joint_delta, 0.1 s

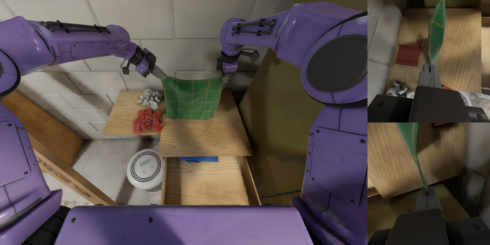R joints 145 -7 6 74 10 -69 -58, 630 -194 1174, 24 -14 -96, 97 0 24, 5. L joints 139 15 22 75 31 -63 -80, 630 97 1191, 19 -62 -76, -97 0 -24, 2. Torso joints 824. Base. Head 0 54. Camera 123 0 1530, 58 0 -81, 0 -100 0

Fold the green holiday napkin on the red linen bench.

R500500500500500500500495 L500500500500500500500498 B500500500 E500499
